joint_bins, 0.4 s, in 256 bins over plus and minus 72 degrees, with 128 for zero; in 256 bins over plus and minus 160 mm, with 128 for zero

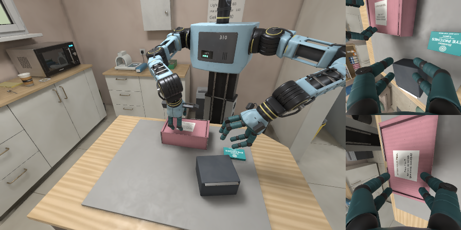R joints 77 0 -81 51 89 -109 37, 464 -13 1023, -42 -12 -90, 87 25 -43, 60, tips 18 -34 131, 19 42 132, -19 42 132, -19 -33 132. L joints 66 72 -77 107 106 -49 -42, 498 214 1041, 26 -59 -76, -31 70 -64, 39, tips 19 28 131, 19 -28 131, -19 -28 131, -19 28 131. Torso joints 808. Base. Camera 951 289 1420, -69 -47 -54, -54 84 -4

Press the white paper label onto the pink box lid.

137 150 115 138 140 131 116 137 128 128 128 128 126 127 128 126 127 128 128 128 128 128 128 128 129 128 127 90 128 128 128 128 128 128 128 128 128 128 128 128 128 128 128 128
